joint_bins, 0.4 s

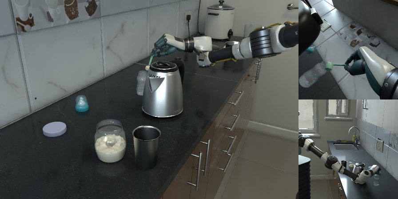R joints -2 66 24 8 59 46, 338 -812 169, 77 -30 -57, 62 11 78, 0, tips 16 41 123, 18 53 125, 7 45 63, -10 43 56, -22 41 51. Torso joints 380. Camera 685 302 488, -26 -87 -42, -96 28 1

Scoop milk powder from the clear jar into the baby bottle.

128 128 128 128 128 128 0 128 128 128 128 128 128 128 128 128 128 128 128 128 128 128 128
